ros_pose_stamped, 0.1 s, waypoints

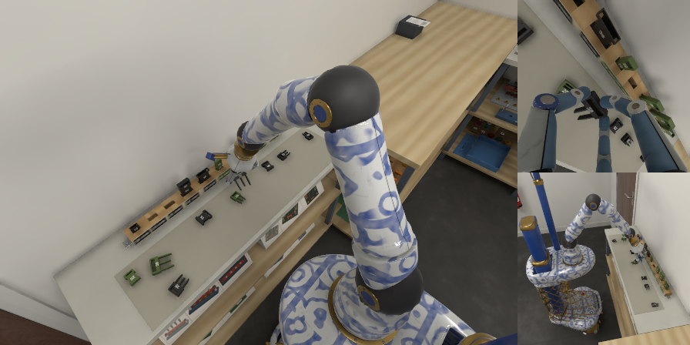R 578 -91 88, 42 -7 -90, 32 -92 22, 31, tips 0 -31 146, 2 1 143, -31 19 147. Base. Camera 101 283 793, 45 -45 -77, -73 -69 -2
pose: {position: {x: 0.5783, y: -0.0906, z: 0.0880}, orientation: {x: 0.958, y: 0.185, z: 0.205, w: 0.077}}
gripper: {position: 0.0308}
thumb: {thumb_x: 0.0000, thumb_y: -0.0311, thumb_z: 0.1464}
index: {index_x: 0.0021, index_y: 0.0011, index_z: 0.1428}
middle: {middle_x: -0.0313, middle_y: 0.0193, middle_z: 0.1470}
base: {forward: 0.0000, left: 0.0000, turn_left: 0.000}

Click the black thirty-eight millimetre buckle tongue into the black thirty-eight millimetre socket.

pose: {position: {x: 0.6116, y: -0.0525, z: 0.1239}, orientation: {x: 0.875, y: 0.199, z: 0.421, w: 0.133}}
gripper: {position: 0.0157}
thumb: {thumb_x: 0.0000, thumb_y: -0.0252, thumb_z: 0.1449}
index: {index_x: 0.0019, index_y: 0.0019, index_z: 0.1433}
middle: {middle_x: -0.0254, middle_y: 0.0122, middle_z: 0.1451}
base: {forward: 0.0003, left: 0.0000, turn_left: -0.001}
